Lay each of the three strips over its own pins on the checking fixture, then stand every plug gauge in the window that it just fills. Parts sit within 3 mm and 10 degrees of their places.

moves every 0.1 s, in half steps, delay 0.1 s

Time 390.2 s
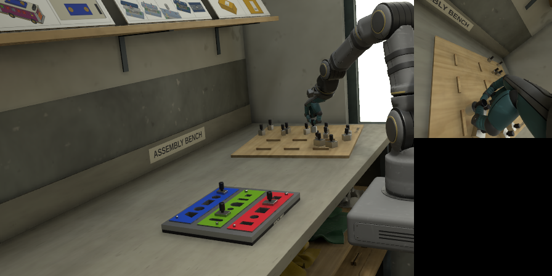C512 R580584648500600503467497594003t515527590i516548592m506537553e615506555

R356500423
R361500411
R369500402
R376500392
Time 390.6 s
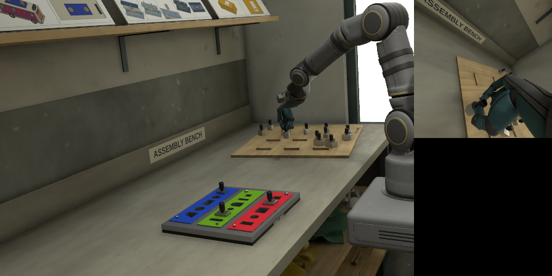C512 R556584635500600503467497594003t515527590i516548592m506537553e609506552

R385498384
R395498377e482502484
R402498370
R413500364
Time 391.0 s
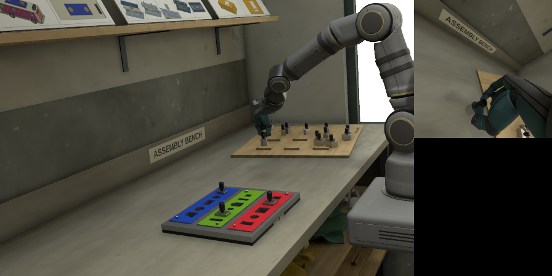C512 R538584620500600503467497594003t515527590i516548592m506537553e605506549

R420500357
R433500350
R443500346
R455498344
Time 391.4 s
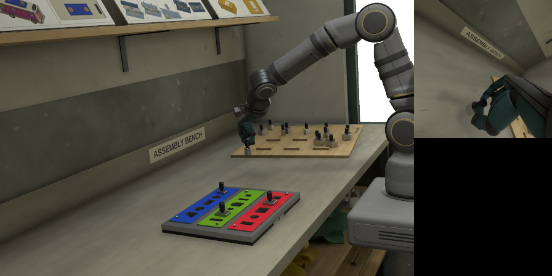C512 R523584594499600503467497594003t515527590i516548592m506537553e602506546

R466498341t502506498m500500499
R477498338
R490500337
R501500337
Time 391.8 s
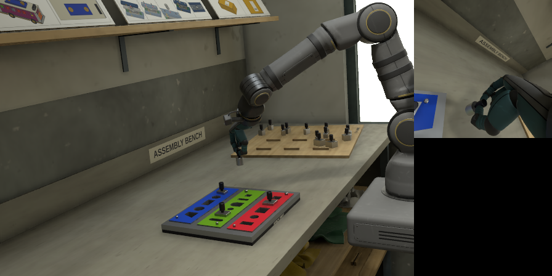C512 R516584568499600503467497594003t515527590i516548592m506538553e600506541

R514500339
R528498342
R545500348
R542500351
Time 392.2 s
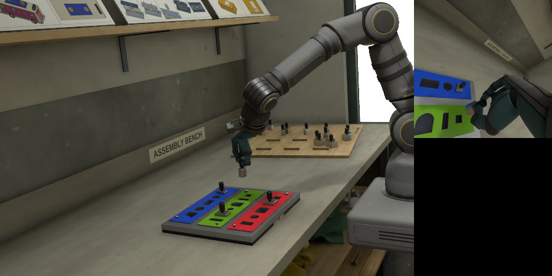C512 R517584544499600503467497594003t516527590i516548592m506537552e598507537

R524500352
R497512367
R478536394
R477556430
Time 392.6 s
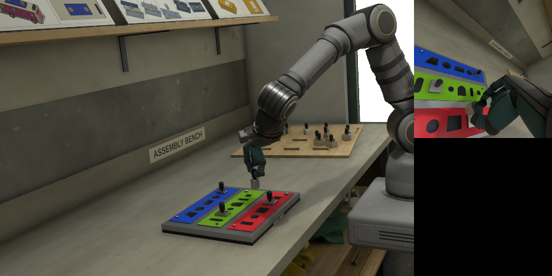C512 R522585517499600503467497594003t516527590i516548592m506537552e594508532

R484560466e442534492
R493550487e465522498
R499532499
hold
